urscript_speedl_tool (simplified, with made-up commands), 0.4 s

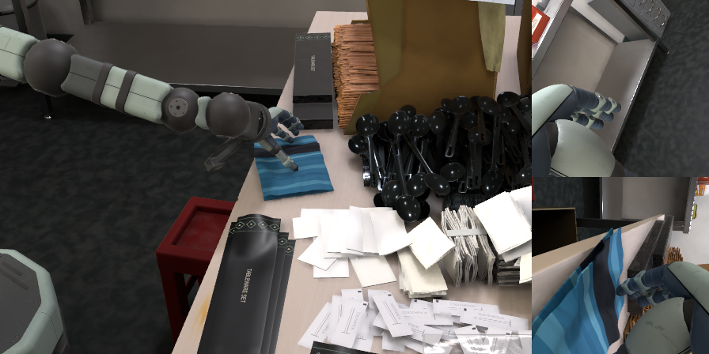R -1 713 1121, 62 78 7, -4 -6 100, 79, tips 13 -7 102, 17 80 106, 3 89 105, -11 90 102. L -489 554 1711, 0 100 0, -63 0 -77, 81, tips 13 10 103, 18 -89 104, 3 -89 105, -11 -90 102. Camera 725, -4 56 82, 100 7 0

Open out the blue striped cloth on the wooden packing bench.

right: speedl(in_tool([-0.004, 0.002, -0.004, 0.00, 0.00, 0.00]), a=5)
right: rq_move(10)
right: set_thumb([0.000, 0.000, 0.000])
right: set_index([0.004, 0.003, 0.001])
right: set_middle([0.000, 0.000, 0.000])
right: set_ring([0.000, 0.000, 0.000])
left: speedl(in_tool([0.000, 0.000, 0.000, 0.00, 0.00, 0.00]), a=5)
left: rq_move(0)
left: set_thumb([0.000, 0.000, 0.000])
left: set_index([0.000, 0.000, 0.000])
left: set_middle([0.000, 0.000, 0.000])
left: set_ring([0.000, 0.000, 0.000])
